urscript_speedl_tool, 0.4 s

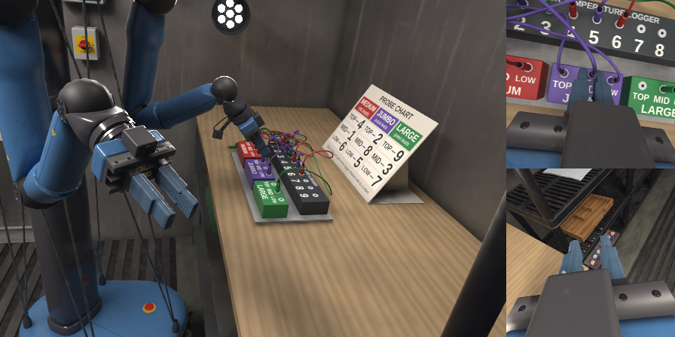R -71 273 413, 70 37 -61, -65 0 -76, 27. L 79 464 1066, 58 80 12, 19 0 -98, 10. Base. Camera 581, 4 44 89, 100 -10 0

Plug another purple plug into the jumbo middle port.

speedl(in_tool([0.000, 0.000, 0.000, 0.00, 0.00, 0.00]), a=5) # right
rq_move(182) # right
speedl(in_tool([-0.027, 0.002, 0.035, 0.00, 0.00, 0.00]), a=5) # left
rq_move(255) # left
set_base([0.000, 0.000, 0.000])
